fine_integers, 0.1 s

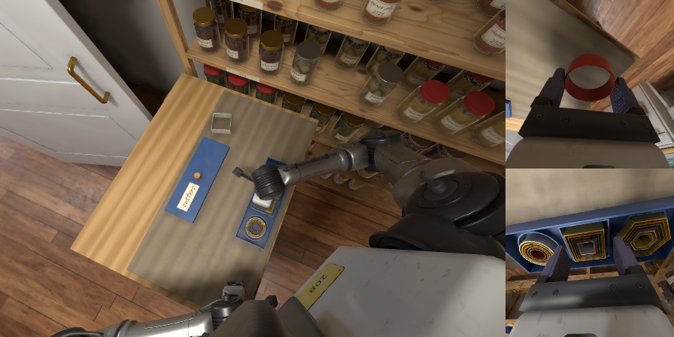R 277 -158 81, 0 0 -100, 45 -90 0, 71. L 111 112 80, 0 0 -100, -72 70 0, 74. Base. Camera 198 -35 795, 23 -21 -95, -67 -74 0
27671,-15845,8102,-30554,-7183,-22,7074,11128,11213,7962,12224,-28929,-36,7435,0,0,0

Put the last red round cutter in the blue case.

31477,-16863,8274,-30389,-7845,-16,8974,13095,8029,9677,11213,-29341,-42,6073,-1,6,0
